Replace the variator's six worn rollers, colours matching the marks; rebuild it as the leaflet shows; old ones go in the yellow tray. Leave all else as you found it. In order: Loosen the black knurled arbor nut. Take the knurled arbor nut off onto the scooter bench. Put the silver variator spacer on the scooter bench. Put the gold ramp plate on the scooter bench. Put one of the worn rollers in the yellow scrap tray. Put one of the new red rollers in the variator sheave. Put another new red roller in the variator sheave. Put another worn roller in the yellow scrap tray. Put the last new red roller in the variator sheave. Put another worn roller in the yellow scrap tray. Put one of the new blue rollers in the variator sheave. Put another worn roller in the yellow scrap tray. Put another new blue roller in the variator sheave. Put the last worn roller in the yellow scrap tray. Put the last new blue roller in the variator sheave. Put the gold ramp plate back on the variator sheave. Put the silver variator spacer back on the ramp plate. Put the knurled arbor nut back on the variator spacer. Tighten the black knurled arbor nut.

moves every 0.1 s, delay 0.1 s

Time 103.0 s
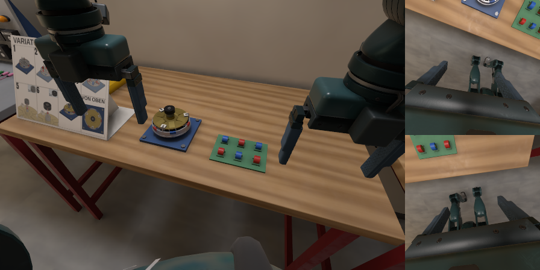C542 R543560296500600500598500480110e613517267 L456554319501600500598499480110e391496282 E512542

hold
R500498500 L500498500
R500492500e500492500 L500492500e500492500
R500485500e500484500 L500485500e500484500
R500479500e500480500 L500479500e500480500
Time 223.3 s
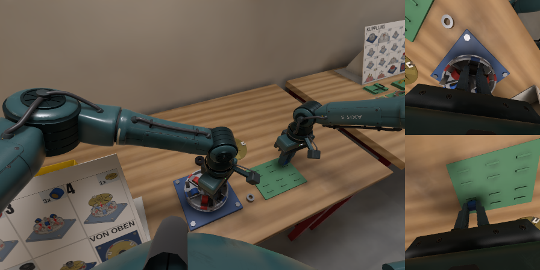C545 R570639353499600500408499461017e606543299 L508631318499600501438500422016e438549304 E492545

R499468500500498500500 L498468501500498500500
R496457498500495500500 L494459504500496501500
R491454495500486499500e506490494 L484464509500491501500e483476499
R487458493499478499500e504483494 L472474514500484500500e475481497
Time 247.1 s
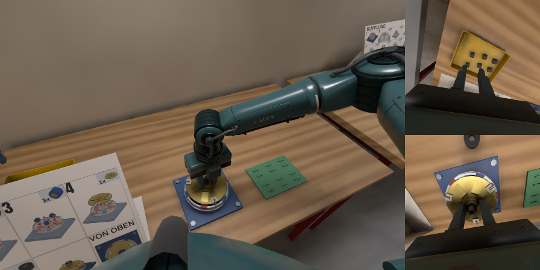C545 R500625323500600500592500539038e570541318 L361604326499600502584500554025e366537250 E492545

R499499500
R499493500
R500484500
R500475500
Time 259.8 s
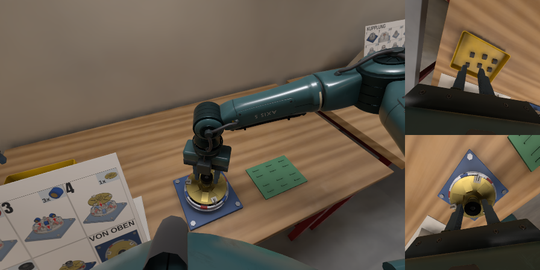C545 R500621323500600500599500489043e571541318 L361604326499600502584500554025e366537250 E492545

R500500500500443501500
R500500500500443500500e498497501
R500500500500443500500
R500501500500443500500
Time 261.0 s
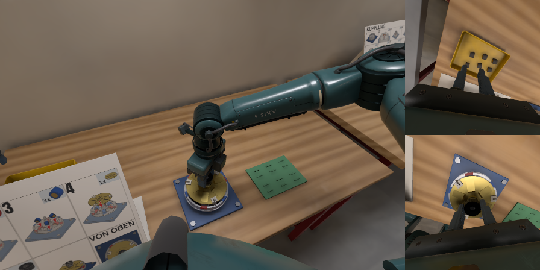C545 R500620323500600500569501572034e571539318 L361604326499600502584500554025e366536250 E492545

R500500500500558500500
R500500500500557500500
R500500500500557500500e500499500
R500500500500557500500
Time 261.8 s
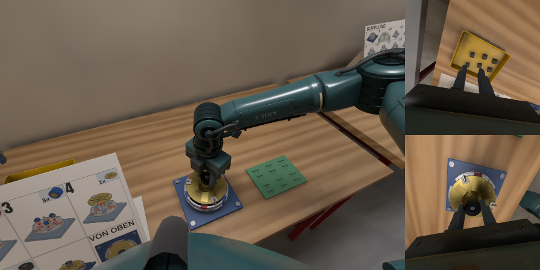C545 R500621323499600500558500419034e572542318 L361604326499600502584500554025e366537250 E492545

R500500501499558499500
R499500501499558499500
R499500501499557500500e500501500
R499500501500557500500
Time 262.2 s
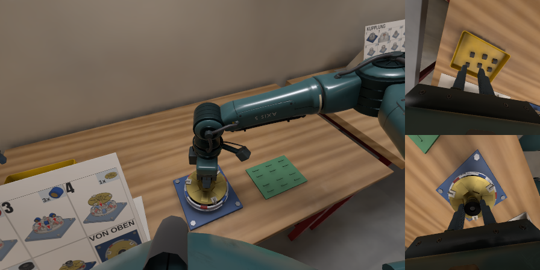C545 R500621323500600500474500404034e572543318 L361604326499600502584500554025e366537250 E492545

R499500501500557500500
R499500501500557500500
R500500501500557500500e499502500
R500500501500558500500
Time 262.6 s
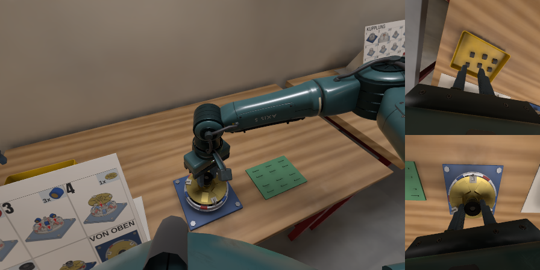C545 R500621323500600500409500458034e572544318 L361604326499600502584500554025e366537250 E492545

R500500501500558500500
R500499501500557500500e499501500
R500499501500557500500
R500499501500558500500
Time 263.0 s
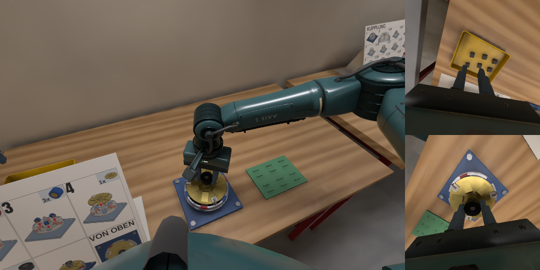C545 R500621323499600500406499534034e573545317 L361604326499600502584500554025e366537250 E492545

R500499501499557500500
R500499501499557500500e499501500
R500499501500544499500
R500499501500521499500
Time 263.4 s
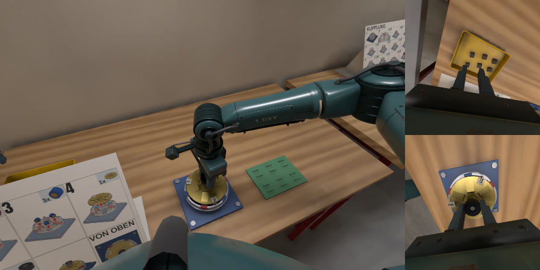C545 R500621323499600500463500593034e573547317 L361604326499600502584500554025e366537250 E492545

hold
hold
R500499501499500500510
R500499501499500500509
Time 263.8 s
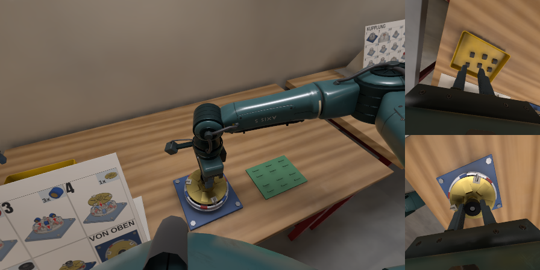C545 R500621324499600500474500596040e573547317 L361604326499600502584500554025e366537250 E492545

hold
hold
R500501500500495500500
R500501500500475500500
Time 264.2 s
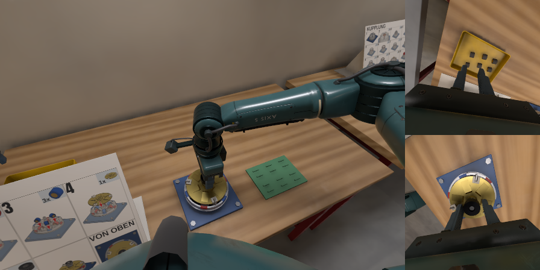C545 R500621324500600499472500596043e573547317 L361604326499600502584500554025e366537250 E492545

R500500500500454500500
R500499500500445500500
R500500500500443501500
R500500500500443501500
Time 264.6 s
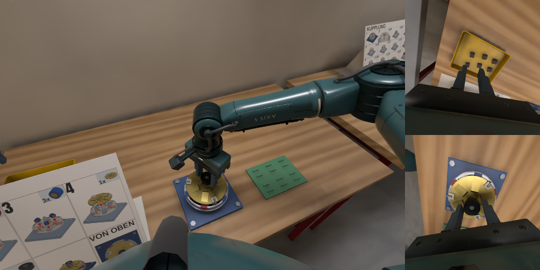C545 R500621324500600499412500547043e573546317 L361604326499600502584500554025e366537250 E492545

R500500500501443500500e498493501
R500500500501443500500
R500500499500443500500
R500500499499443501500
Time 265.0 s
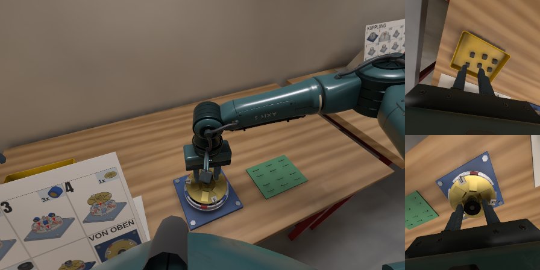C545 R500620324500600500404500473043e572543318 L361604326499600502584500554025e366536250 E492545

R500500500500443501500
R500500501500443500500
R500500500500442500500e497493501
R500500500500443500500
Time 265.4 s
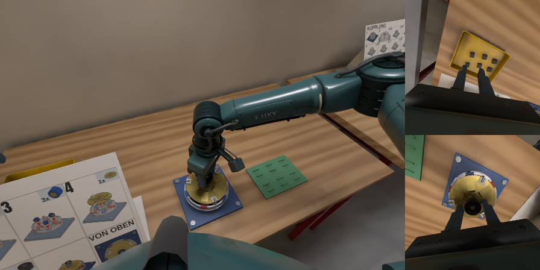C545 R500621323500600499471499404043e572542318 L361604326499600502584500554025e366536250 E492545

R500500500500443501500
R501500500500443501500
R501500500500443500500
R500500500500443500500
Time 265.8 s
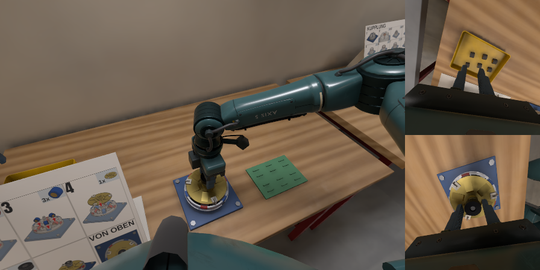C545 R500621323499600500545500411043e572542318 L361604326499600502584500554025e366537250 E492545

R499500500500443500500
R500500500500443501500e499495500
R500500500500443501500
R500500500500443500500
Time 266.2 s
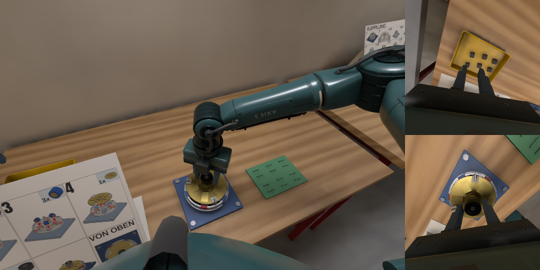C545 R500621324499600500598501478043e571541318 L361604326499600502584500554025e366537250 E492545

R500500500500443500500
R500500500500443500500
R500500500500443501500
R500500500500443501500
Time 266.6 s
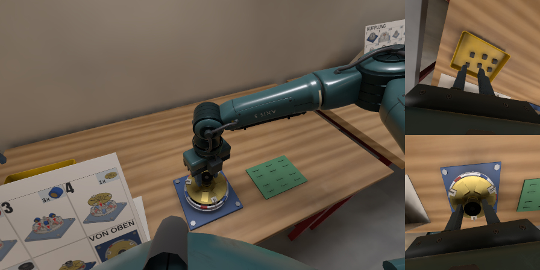C545 R500621323500600499579501561043e571540318 L361604326499600502584500554025e366537250 E492545

R500500500500447500460e499496500
R500500500501467500460 Le500500501
R500499500500489500463
hold
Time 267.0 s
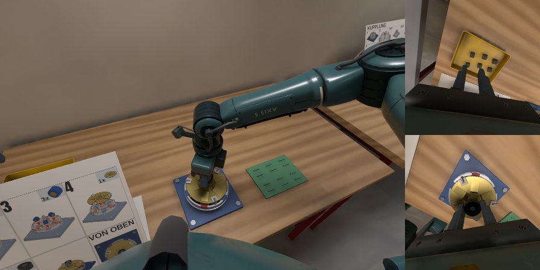C545 R500621323499600500529501596035e571539318 L361604326499600502584500554025e366537250 E492545

R501499501500504500500
R501499501500525500500
R501499501500547499500
R501499500500556499500
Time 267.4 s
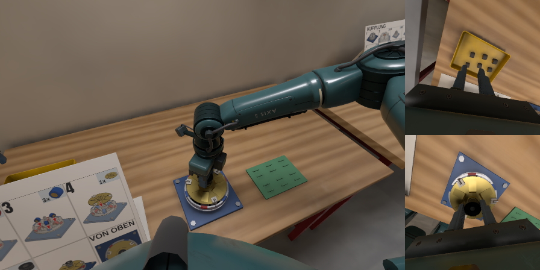C545 R500621323500600499560501580035e571539318 L361604326499600502584500554025e366537250 E492545

R501499500500558499500
R500499500500558499500
R500499500500557499500
R500499500500557500500e499500500
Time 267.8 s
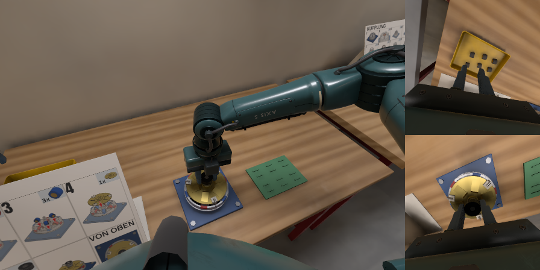C545 R500621323500600500599501515035e571541318 L361604326499600502584500554025e366537250 E492545

R500499500500557500500
R500499500500558499500
R500499500500558499500
R499499500500557500500e500500501
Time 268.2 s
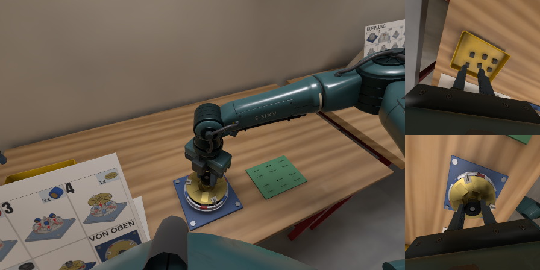C545 R500621323500600500566500425035e572542318 L361604326499600502584500554025e366537250 E492545

R499499500499557500500
R499499500499557500500
R499499501500558500500
R499499501500557500500e500501500
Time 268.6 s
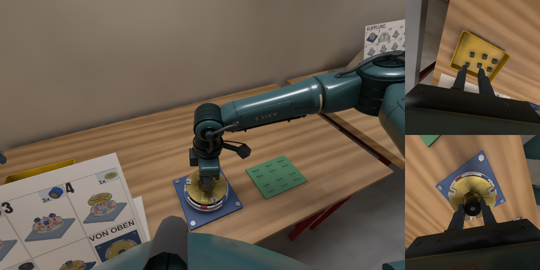C545 R500621323500600500485500401035e572543318 L361604326499600502584500554025e366537250 E492545

R499499501499557500500
R499499501499557500500
R499499501500558500500e500501500
R499499502500557500500
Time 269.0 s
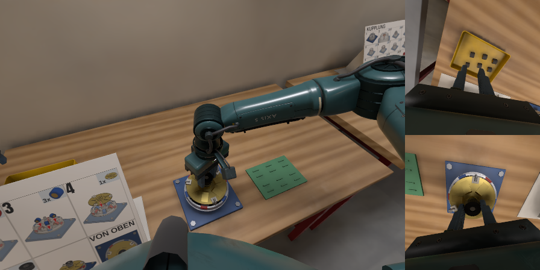C545 R500622323500600500420500440035e572544318 L361604326499600502584500554025e366537250 E492545

R499499502500557500500
R500499502500557500500
R500499502500558500500e499501500
R500499502500558499500
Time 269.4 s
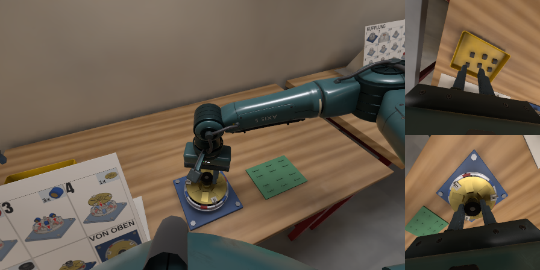C545 R500621323499600499406499534035e573545318 L361604326499600502584500554025e366537250 E492545

R500499502500557499500
R500499502500557499500
R500499502500553499500
R501499501500533499500
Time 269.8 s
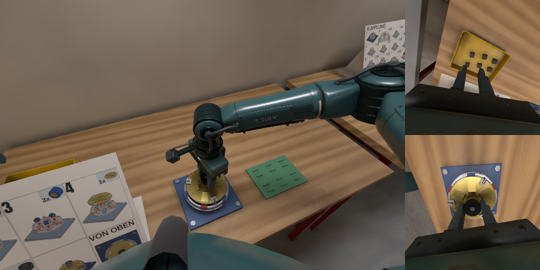C545 R500621323499600500463500593035e573547317 L361604326499600502584500554025e366537250 E492545

R501499501500512500500
hold
hold
R501499501500499500510
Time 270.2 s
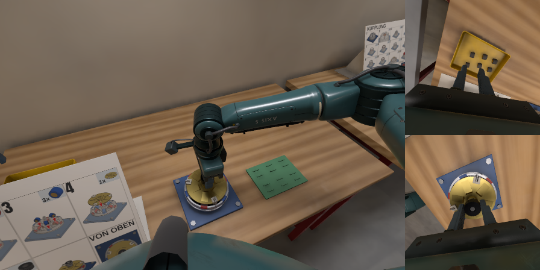C545 R500621323499600500474500596035e573548317 L361604326499600502584500554025e366537250 E492545

R501499501500499500508
hold
hold
R500501500500496500500e497495501
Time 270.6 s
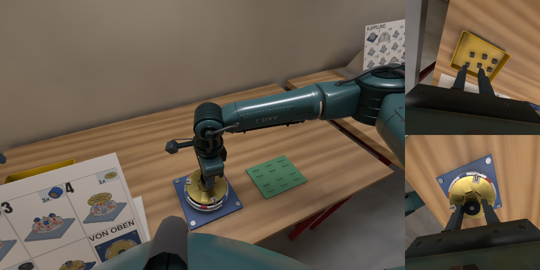C545 R500621323499600500473500596043e573547317 L361604326499600502584500554025e366537250 E492545

R500501500500476500500e497494501
R500500500500454500500
R500500500500445500500
R500500500500443500500
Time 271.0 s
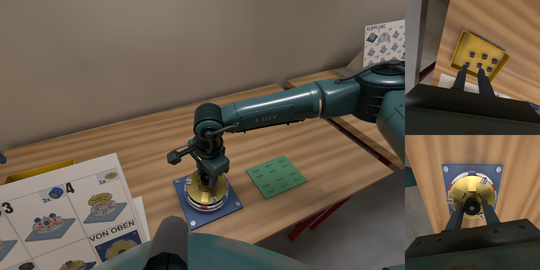C545 R500621324499600500425500566043e573546317 L361604326499600502584500554025e366537250 E492545

R500500500500442500500
R500500500500443500500
R500500500500443500500
R500500500500443500500e497493501
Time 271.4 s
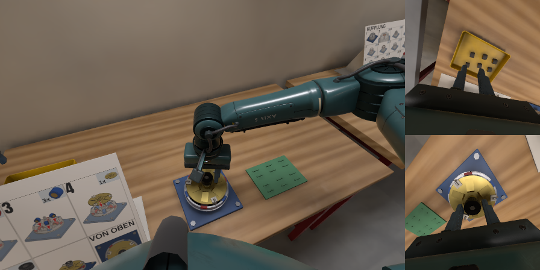C545 R500621324500600500400500494043e572545318 L361604326499600502584500554025e366537250 E492545

R500500500500443501500
R499499500500443501500
R500500500500443500500
R500500500500442500500
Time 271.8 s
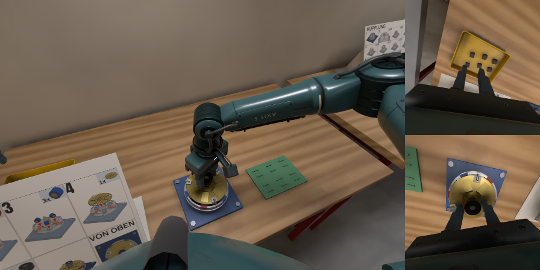C545 R500621324500600500450500414043e572543318 L361604326499600502584500554025e366537250 E492545

R500500500500442501500
R500500500500443501500
R500500500500443500500
R500500500500443500500e498494501
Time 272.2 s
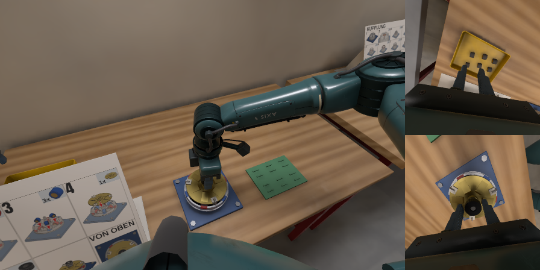C545 R500621324500600500535500406043e571543318 L361604326499600502584500554025e366537250 E492545

R500500500500443500500
R500500500500443501500
R500500500500443501500
R500500500500443500500
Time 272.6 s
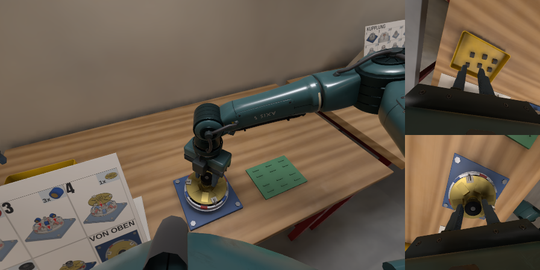C545 R500622324499600500594501467043e571541318 L361604326499600502584500554025e366537250 E492545

R500500500500443500500
R500500500500443500500
R501500500500443500500e500494500
R500500500500443501500
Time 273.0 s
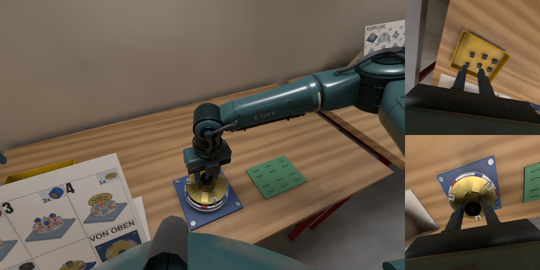C545 R500621324500600500586500552043e571540318 L361604326499600502584500554025e366537250 E492545

R500500500500443501500
R500500500500447500460
R500500500500467500460
R500500500500489500462
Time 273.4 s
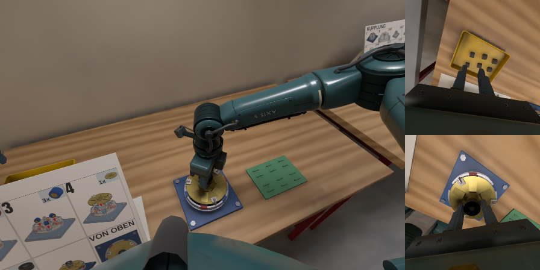C545 R500621323500600499533501595036e571540318 L361604326499600502584500554025e366537250 E492545

hold
R500500501501504500500
R500500501501525500500
R500500501500546500500
